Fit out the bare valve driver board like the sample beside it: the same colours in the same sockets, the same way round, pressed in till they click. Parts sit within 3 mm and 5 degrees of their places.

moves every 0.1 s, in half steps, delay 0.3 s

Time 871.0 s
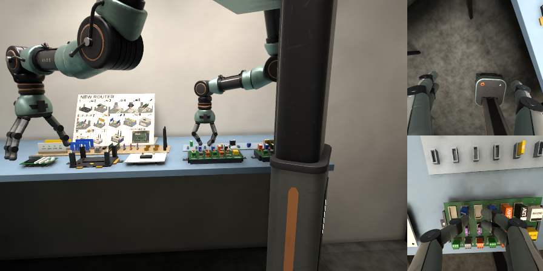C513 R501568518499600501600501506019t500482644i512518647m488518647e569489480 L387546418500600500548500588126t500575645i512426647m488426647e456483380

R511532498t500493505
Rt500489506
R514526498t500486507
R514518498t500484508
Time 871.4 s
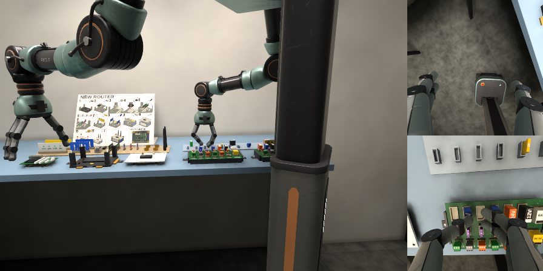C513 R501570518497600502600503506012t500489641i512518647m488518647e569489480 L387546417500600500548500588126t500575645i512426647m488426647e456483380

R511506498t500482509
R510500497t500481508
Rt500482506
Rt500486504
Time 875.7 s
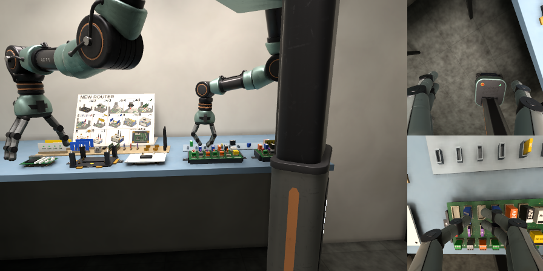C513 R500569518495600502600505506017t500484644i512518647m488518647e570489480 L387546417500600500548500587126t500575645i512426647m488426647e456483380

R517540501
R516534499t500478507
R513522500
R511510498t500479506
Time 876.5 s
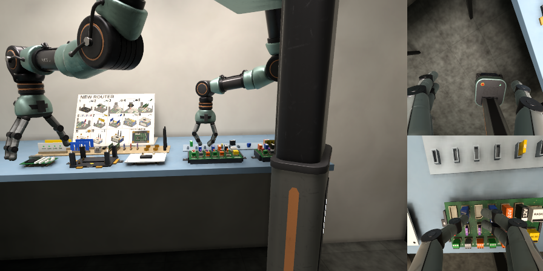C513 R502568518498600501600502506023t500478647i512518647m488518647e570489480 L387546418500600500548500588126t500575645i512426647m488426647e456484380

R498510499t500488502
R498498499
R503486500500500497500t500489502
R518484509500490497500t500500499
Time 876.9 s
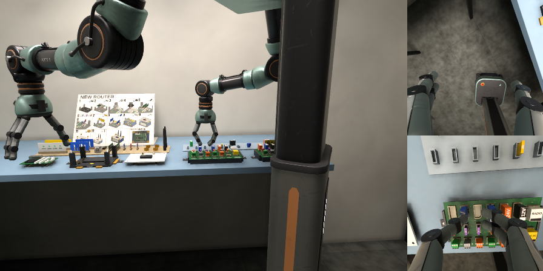C513 R502568518498600501600501506024t500478647i512518647m488518647e570489480 L387546418500600500548500588126t500575645i512426647m488426647e456483380

R543488520500478500500t500510497
R579494535500458500500t500512497
R608498550500440500500
R624500559501428498500
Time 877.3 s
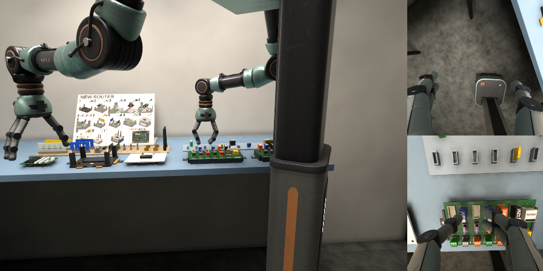C513 R505566520499600501599500513030t500471648i512518647m488518647e574487483 L386546418500600500548500588126t500575645i512426647m488426647e456484380

R624500559500426500500t500502499
R626500556500424500500
R628498552500424500500
R628498547501424498500
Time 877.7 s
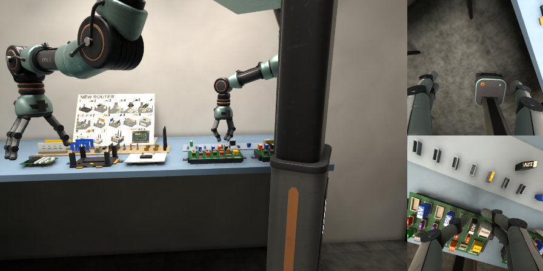C513 R529566531500600501582500557022t500480646i512518647m488518647e592472498 L387546418500600500548500588126t500575645i512426647m488426647e456484380

R630498546501424498500
R624500542500428500500
R624498539500428500500
R609498532502436501500
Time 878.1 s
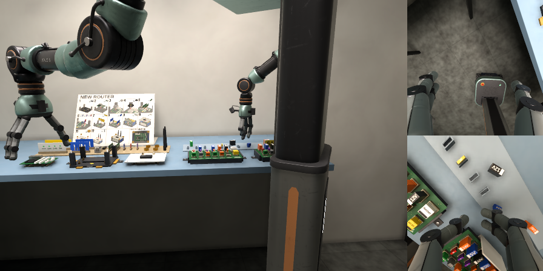C513 R555566542500600501541500591021t500480646i512518647m488518647e602451511 L387546418500600500548500588126t500575645i512426647m488426647e456483380

R599498528503442500500
R597500524501444498500
R591510522501448498500
R588520519500452500500
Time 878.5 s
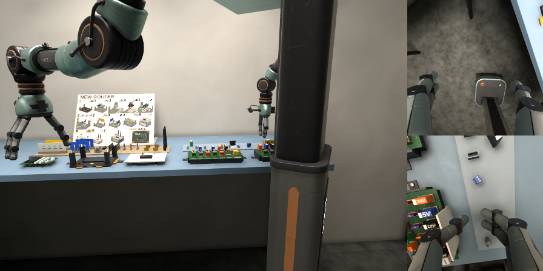C513 R579566550499600501495499600021t500480646i512518647m488518647e604439516 L387546418500600500548500588126t500575645i512426647m488426647e456483380

R573524516500460500500
R553524510500472500500
R528518503501484498500
R511508498
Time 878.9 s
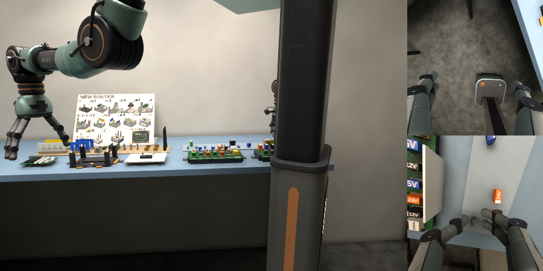C513 R597569555499600501463499593021t500480646i512518647m488518647e605444512 L387546418500600500548500588126t500575645i512426647m488426647e456483380

hold
hold
hold
hold
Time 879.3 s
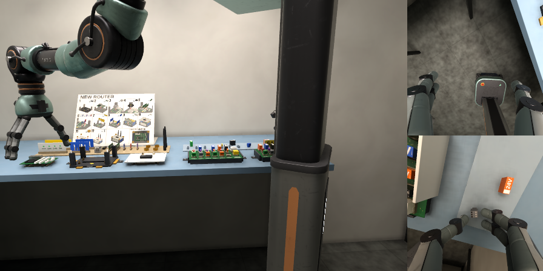C513 R601572556500600501456499590021t500480646i512518647m488518647e605448510 L387546418500600500548500588126t500575645i512426647m488426647e456483380

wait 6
R500498497
hold
hold
R501502496
R501506496500502500500
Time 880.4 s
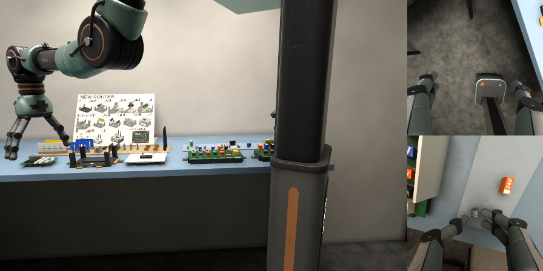C513 R601572556500600501456499590021t500480646i512518647m488518647e605448510 L387546418500600500548500588126t500575645i512426647m488426647e456483380

R501512496
R501516496500504500500
R501518496
R501518498t500504500i500495500m500496500
R500512497t500505500m500495500
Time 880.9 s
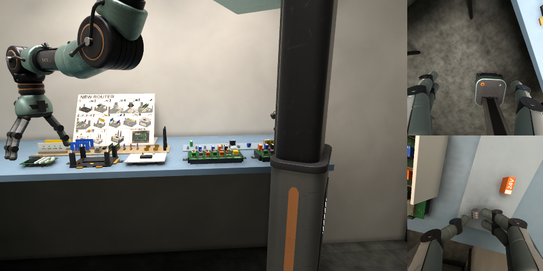C513 R601574555500600501457499590021t500480646i512518647m488518647e604451508 L387546418500600500548500588126t500575645i512426647m488426647e456483380

R501506496t500505500i500494500m500495500
R502502497t500501500i500499500m500499500
Rt500504499i500497499m500497499
Rt500505498i500496498m500496498
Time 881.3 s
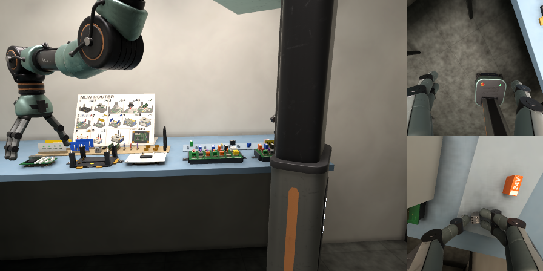C513 R601578555500600501458499591014t500484646i512515647m488515647e602455507 L387546418500600500548500588126t500575645i512426647m488426647e456483380

hold
Rt500505498i500495499m500496499
Ri500496499
R500494497
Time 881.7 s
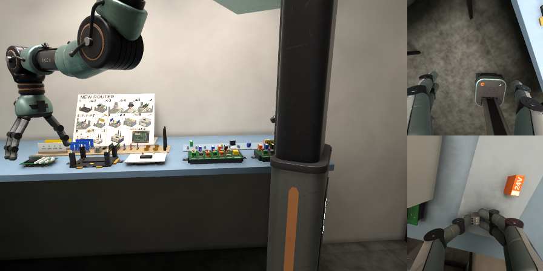C513 R601578555500600501458499591011t500486645i512513646m488514646e602456507 L387546418500600500548500588126t500575645i512426647m488426647e456483380

R501482498m500496499
R500466500
R494444498
R479434494
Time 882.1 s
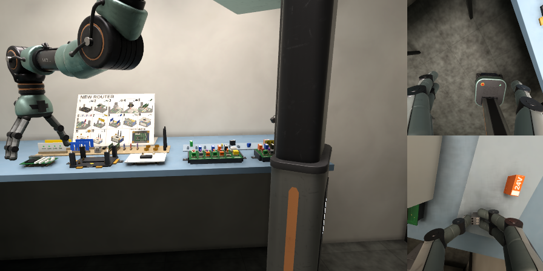C513 R601578555500600501458499591010t500486645i512512647m488513646e603454507 L387546418500600500548500588126t500575645i512426647m488426647e456483380

R446448489500502500500
R412474483500504503500
R390490476502508501500
R379496468502510501500
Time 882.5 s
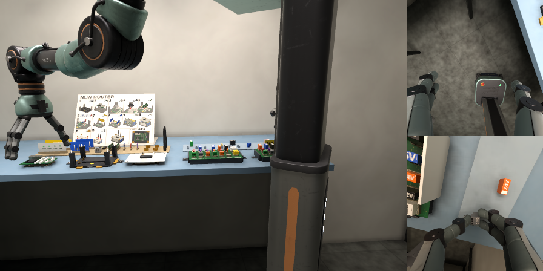C513 R598567555500600501458499591010t500486645i512512647m488513646e605438515 L387546418500600500548500588126t500575645i512426647m488426647e456483380

R381496458500514500500
R388498450502518501500
R395498440502520501500
R400498434502520501500
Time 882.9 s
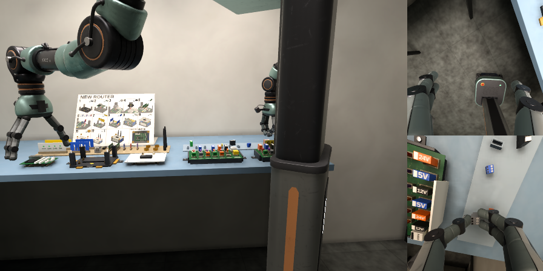C513 R574565550500600502463498593010t500486645i512512647m488513646e604440516 L386546418500600500548500588126t500575645i512426647m488426647e456483380

R404498425502520501500
R409498415502520501500
R417498404502518501500
R425498397500516500500
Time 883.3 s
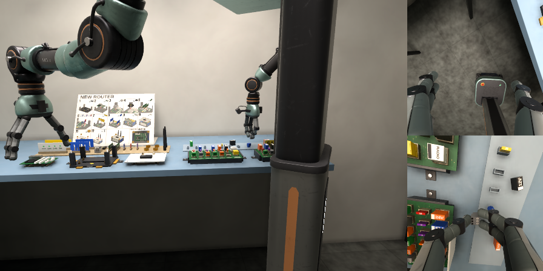C513 R553565538500600503476497597010t500486645i512512647m488513646e603453507 L387546418500600500548500588126t500575645i512426647m488426647e456483380

R431498390500512500500
R440502391502510501500
R455514408
R470524430500502500500
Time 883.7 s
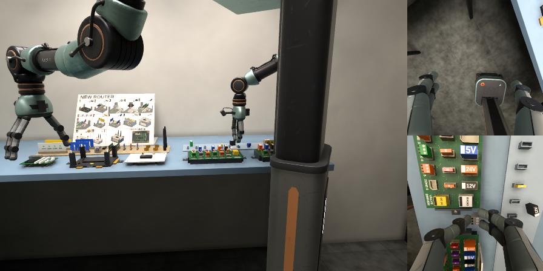C513 R536565518500600503489497599010t500486645i512512647m488513646e600470487 L387546418500600500548500588126t500575645i512426647m488426647e456483380

R486526462
R495522484
R502514497
R503504500
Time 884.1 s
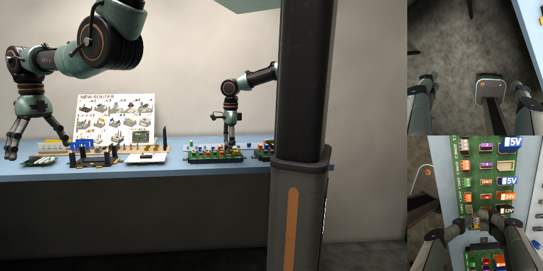C513 R527568500500600504492496600010t500486645i512512647m488513646e593480467 L387546418500600500548500588126t500575645i512426647m488426647e456483380

hold
hold
hold
R501500498500498500500
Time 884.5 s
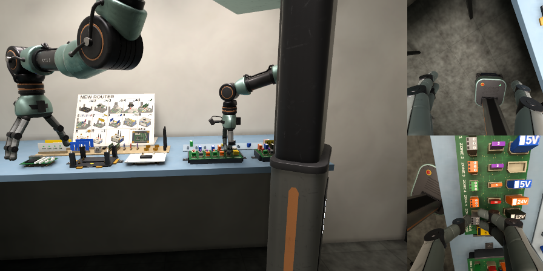C513 R527571500500600504492496600010t500486645i512512647m488513646e593480466 L387546418500600500548500588126t500575645i512426647m488426647e456483380

R500502500500494500500
R500502500500494500500
R500502500500494500500
R500504497
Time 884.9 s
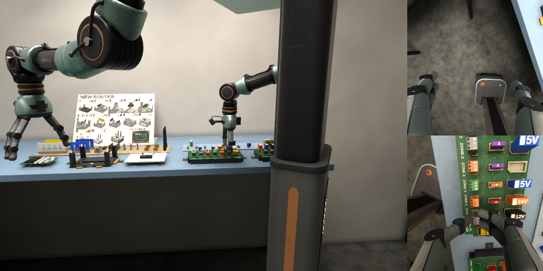C513 R527571500500600504491496600010t500486645i512512647m488513646e592480466 L387546418500600500548500588126t500575645i512426647m488426647e456483380

R500504497
R500504500
R502502501
hold
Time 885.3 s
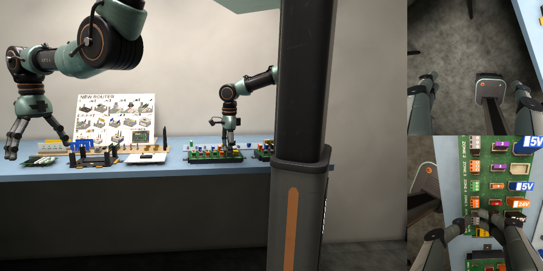C513 R526572500500600504488496599010t500486645i512512647m488513646e592481466 L387546418500600500548500588126t500575645i512426647m488426647e456483380

R504500498
R502502497
hold
hold
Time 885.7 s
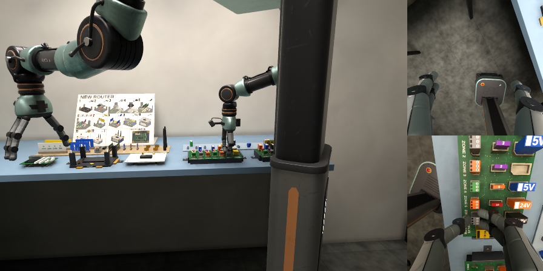C513 R526573500500600504488496599010t500486645i512512646m488513646e592481466 L387546418500600500548500588126t500575645i512426647m488426647e456483380

hold
R500500500
hold
R501500498
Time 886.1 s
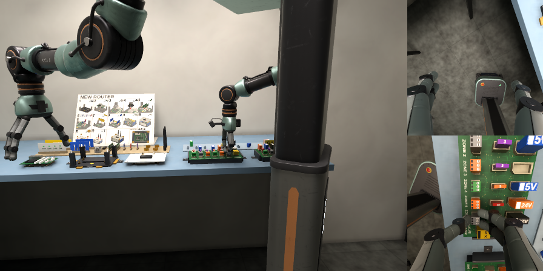C513 R526573500500600504488496599010t500486645i512512646m488513646e591481466 L387546418500600500548500588126t500575645i512426647m488426647e456483380

hold
hold
hold
hold
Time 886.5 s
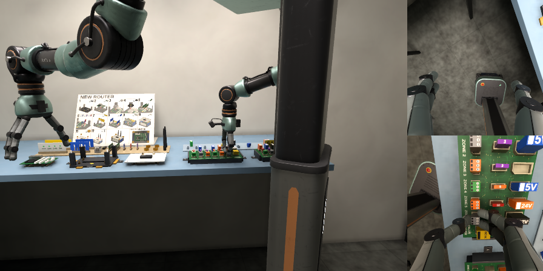C513 R526573500500600504488496599010t500486645i512512646m488513646e591481466 L387546418500600500548500588126t500575645i512426647m488426647e456483380

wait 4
R503500500t500502499i500498499m500498499
Rt500499500i500499500m500499500
Rt500498500i500502500m500502500
Rt500497500i500503500m500503500
Rt500497500i500505500m500505500
Rt500497500
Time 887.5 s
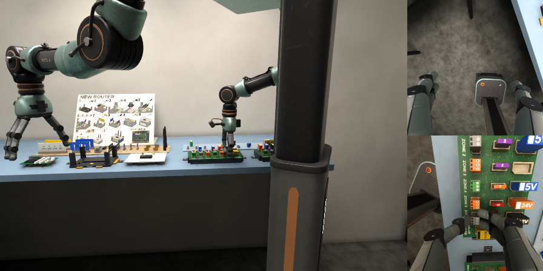C513 R526573500500600504488496599011t500485645i512513647m488513647e591481466 L387546418500600500548500588126t500575645i512426647m488426647e456483380

hold
Ri500502500
R500494500
R500488500
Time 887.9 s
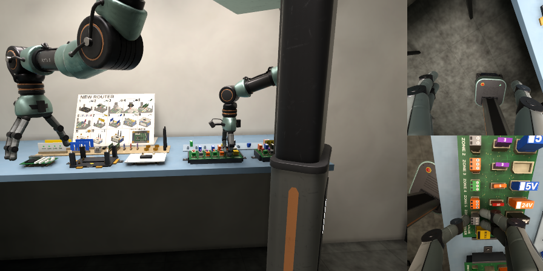C513 R527574500500600504488496599019t500481645i512517647m488518647e591481466 L387546418500600500548500588126t500575645i512426647m488426647e456483380

R501482498497500500500
R503478500496500499500
R501478506496500499500
R499484514497500500500
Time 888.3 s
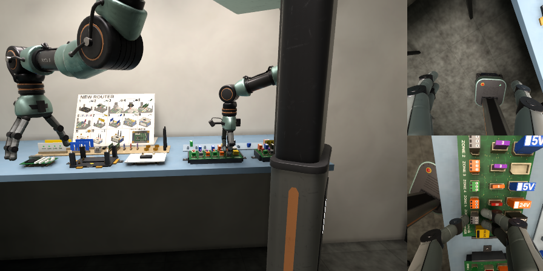C513 R526572500500600503488497599021t500481645i512518647m488518647e592480467 L387546418500600500548500588126t500575645i512426647m488426647e456483380

R499492522
R499496522
R499500517
R501504508
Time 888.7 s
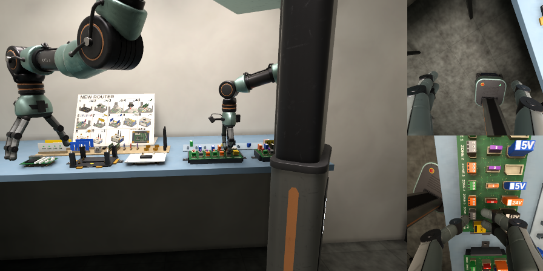C513 R526569503500600501488499599021t500481645i512518647m488518647e593479472 L387546418500600500548500588126t500575645i512426647m488426647e456483380

R503510502
R506514499
R507520498
R510528500t500498501
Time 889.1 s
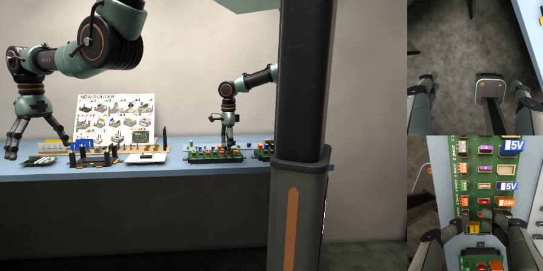C513 R526569505500600501488499599020t500481645i512518647m488518647e593479474 L387546418500600500548500588126t500575645i512426647m488426647e456483380

R512532501t500496503
R512530504t500494504
R512530507t500493505
R512530511t500491506
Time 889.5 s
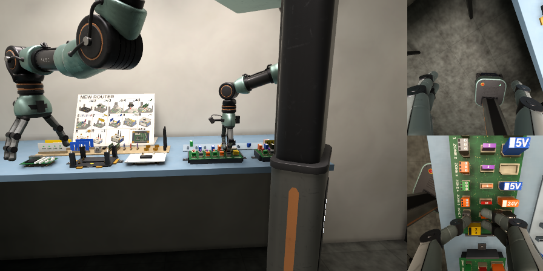C513 R526571504499600500488500599016t500485642i512518647m488518647e592480474 L387546417500600500548500588126t500575645i512426647m488426647e456483380

R510528513t500489507
R510526510t500488507
R507520508t500488507
R504510505t500488507
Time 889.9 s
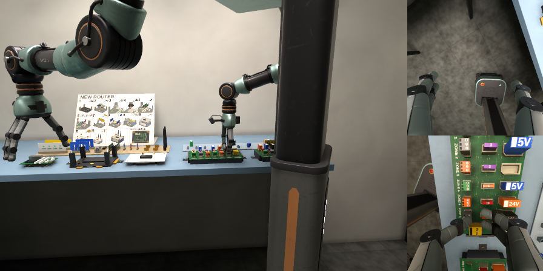C513 R526571504499600499488501599016t500485642i512518647m488518647e592480475 L387546417500600500548500588126t500575645i512426647m488426647e456483380

R502506504t500487506
Rt500488505
hold
hold
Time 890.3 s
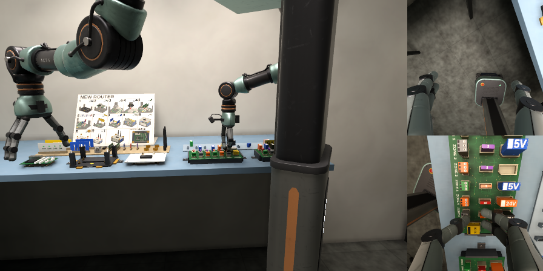C513 R526569505500600500488500599020t500481646i512518647m488518647e593480475 L387546418500600500548500588126t500575645i512426647m488426647e456483380

hold
R505498496t500491502
R506484499502502501500t500488502i500502500m500502500
R506480512502510501500t500486500i500507500m500507500
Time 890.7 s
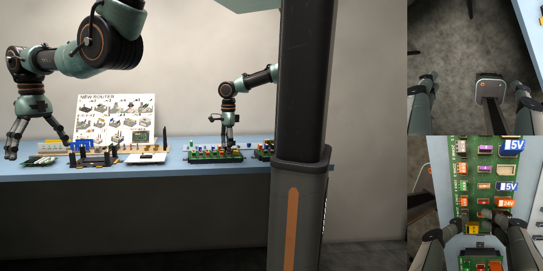C513 R526569505500600500487500599021t500480647i512518647m488518647e593480475 L387546418500600500548500588126t500575645i512426647m488426647e456483380

R507482530502520501500t500498497
R514490564500542500500t500504497m500505500
R520496596500562500500
R524498621500574500500t500505499
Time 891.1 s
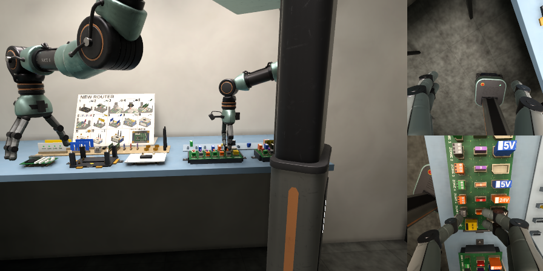C513 R527566508499600501495499600039t500467648i512523647m488523647e595477479 L387546418500600500548500588126t500575645i512426647m488426647e456484380

R524498627500578500500t500502499
R526498631502582501500
R526498628502582501500
R525508619502578501500
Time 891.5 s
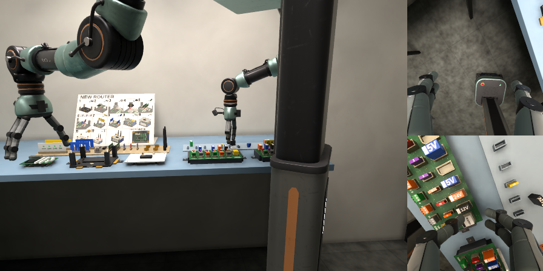C513 R531566531500600500543500590035t500473646i512525647m488525647e594470499 L387546418500600500548500588126t500575645i512426647m488426647e456483380

R521520601502566501500
R516524572500548500500
R508520536500526500500
R503512512
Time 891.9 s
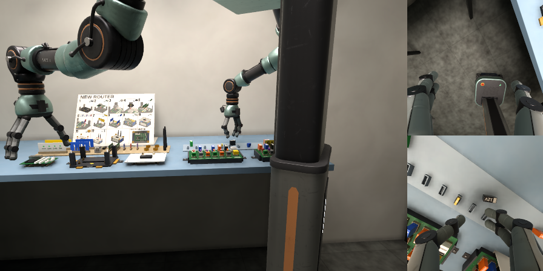C513 R536568557499600501584500554035t500474645i512525647m488525647e586468509 L387546418500600500548500588126t500575645i512426647m488426647e456484380

R503504500503502500500
hold
R501498496
hold
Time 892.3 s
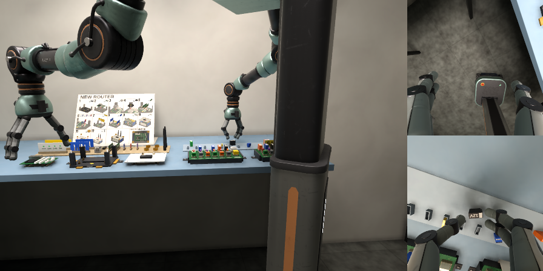C513 R537571562499600500590500544035t500474645i512525647m488525647e581471510 L387546418500600500548500588126t500575645i512426647m488426647e456484380

hold
hold
R501500498500498500500
R502504497500496500500
